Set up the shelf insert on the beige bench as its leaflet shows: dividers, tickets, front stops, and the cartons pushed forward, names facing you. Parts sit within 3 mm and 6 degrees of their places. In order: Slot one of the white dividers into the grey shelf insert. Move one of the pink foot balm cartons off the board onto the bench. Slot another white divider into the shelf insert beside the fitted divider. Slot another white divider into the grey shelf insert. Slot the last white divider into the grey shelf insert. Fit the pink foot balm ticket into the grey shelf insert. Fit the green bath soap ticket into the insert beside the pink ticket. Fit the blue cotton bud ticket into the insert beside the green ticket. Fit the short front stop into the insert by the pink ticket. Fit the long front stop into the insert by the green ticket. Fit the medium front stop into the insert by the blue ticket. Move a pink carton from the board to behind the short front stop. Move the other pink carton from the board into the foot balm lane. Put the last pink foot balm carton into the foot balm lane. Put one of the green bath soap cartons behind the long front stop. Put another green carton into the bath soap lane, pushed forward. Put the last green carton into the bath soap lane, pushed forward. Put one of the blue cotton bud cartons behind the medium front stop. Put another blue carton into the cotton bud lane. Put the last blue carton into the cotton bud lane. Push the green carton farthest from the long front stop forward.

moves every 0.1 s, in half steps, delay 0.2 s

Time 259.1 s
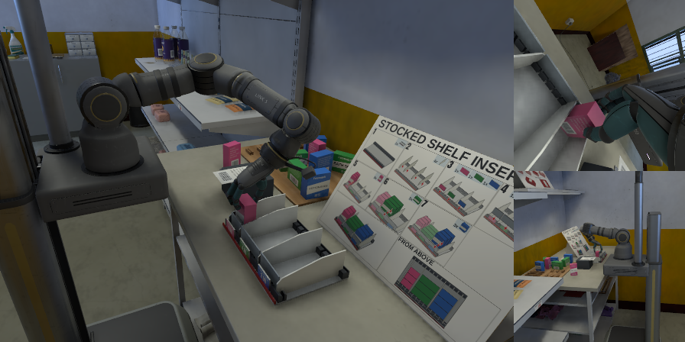C526 R496602417486596524410498456031t512516605i518560605m503560606e469540474

Rt501500500m500502500
Rt501501500
hold
Rt500501500
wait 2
R500494500
R500488500t500499499i500501500
R500478500
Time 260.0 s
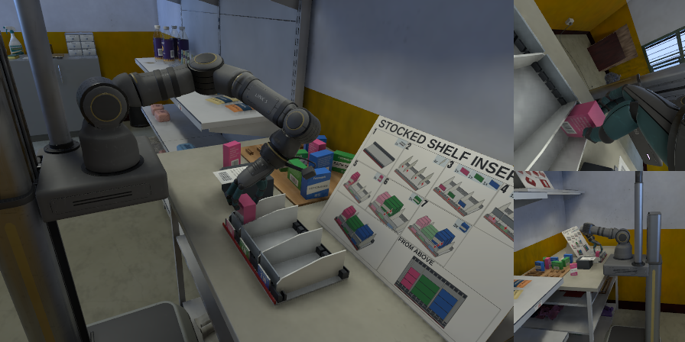C526 R496601417486596524410498456034t513516605i518562605m503563606e469540474

R502468502500496500500t500499500
R513454520498482500500i500501500
R525444542498462498500t500498500i500503500m500503499e474478543
R540446564496440497500t500496500i500505500m500505499e461480563
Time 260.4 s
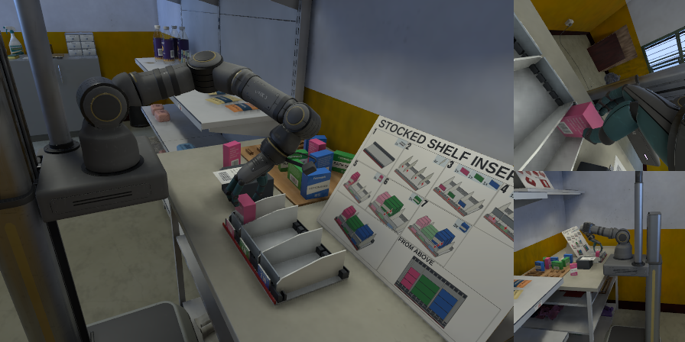C526 R496597418486596523411498454036t513515604i518563605m503563606e468538474

R548456579497426495500i500504500e449482576
R552466588495416495500
R554476592495414493500
R554480594497412494500
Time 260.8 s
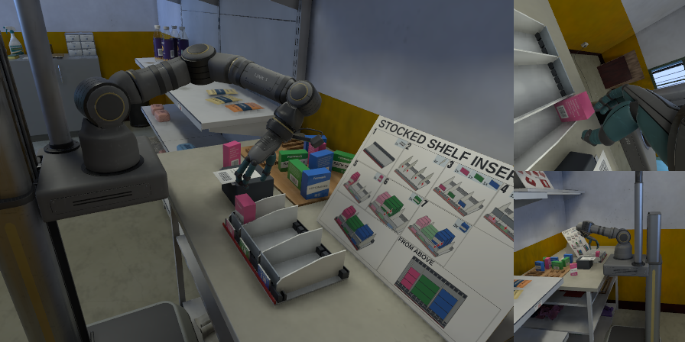C526 R502590428481597515432499426043t513511604i518567605m503568605e462535485

R554484592497412494500
R554488592499412494500
R554490592499412492500
R552492592501414492500e438486542
